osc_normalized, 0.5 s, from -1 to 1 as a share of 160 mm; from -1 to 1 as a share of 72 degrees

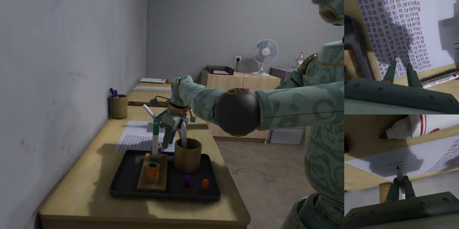R 732 -93 34, 75 25 -61, -31 95 0, 14. L 635 57 15, 21 -4 -98, -17 -99 0, 29. Base. Camera 454 729 358, 23 -92 -32, -96 -27 6

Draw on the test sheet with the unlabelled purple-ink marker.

[0.046, -0.125, 0.096, 0.000, 0.000, 0.000, 1.00, 0.000, -0.001, 0.069, 0.000, -0.002, 0.000, 0.48, 0.000, 0.000, 0.000]
